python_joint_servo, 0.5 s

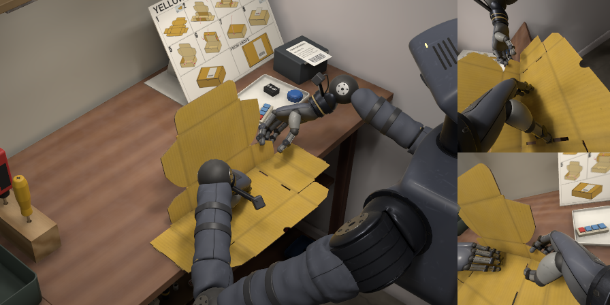R joints 18 29 -7 95 70 -67 28, 559 -179 66, -10 80 -59, 99 3 -14, 42, tips 15 21 124, 22 72 125, 4 84 127, -13 80 122, -28 80 109. L joints 42 24 -52 96 59 -66 -35, 524 17 14, 19 1 -98, -16 99 -2, 96, tips 18 12 123, 22 -103 125, 4 -105 125, -13 -105 122, -28 -103 103. Torso joints 666. Base. Camera -268 970 1227, 49 -58 -64, -76 -65 1
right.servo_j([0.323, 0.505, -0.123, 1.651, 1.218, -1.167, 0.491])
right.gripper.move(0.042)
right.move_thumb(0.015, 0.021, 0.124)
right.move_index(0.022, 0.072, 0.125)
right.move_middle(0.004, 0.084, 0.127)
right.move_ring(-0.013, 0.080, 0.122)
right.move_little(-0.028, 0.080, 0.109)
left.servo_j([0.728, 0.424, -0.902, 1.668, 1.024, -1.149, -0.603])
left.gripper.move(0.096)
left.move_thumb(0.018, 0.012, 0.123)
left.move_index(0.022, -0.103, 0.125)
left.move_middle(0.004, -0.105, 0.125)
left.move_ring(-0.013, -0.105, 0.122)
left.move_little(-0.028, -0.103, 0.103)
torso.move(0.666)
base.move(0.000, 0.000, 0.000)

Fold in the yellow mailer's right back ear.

right.servo_j([0.492, 0.568, -0.311, 1.716, 0.941, -1.402, 0.726])
right.gripper.move(0.047)
right.move_thumb(0.015, 0.016, 0.124)
right.move_index(0.021, 0.084, 0.126)
right.move_middle(0.004, 0.071, 0.124)
right.move_ring(-0.012, 0.077, 0.122)
left.servo_j([0.751, 0.392, -0.891, 1.539, 1.156, -1.199, -0.666])
left.gripper.move(0.084)
left.move_thumb(0.024, -0.004, 0.127)
left.move_index(0.023, -0.090, 0.128)
left.move_middle(0.004, -0.104, 0.125)
torso.move(0.664)
